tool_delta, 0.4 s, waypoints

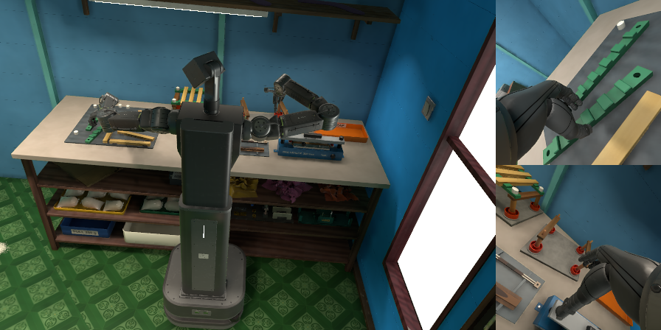R 219 908 1763, 0 100 0, 2 0 100, 81, tips 13 -10 103, 18 89 104, 3 90 105, -11 90 102, -24 88 86. L -748 1135 1826, 0 100 -1, 97 0 -24, 37, tips 12 -15 105, 17 -64 106, 4 -64 106, -10 -64 102, -24 -65 92. Base. Camera 1184, 5 59 80, 100 -8 0

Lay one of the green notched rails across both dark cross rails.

R500500500 L499498525501501501501t500501500i500499500r500500500l500500500 B500500500
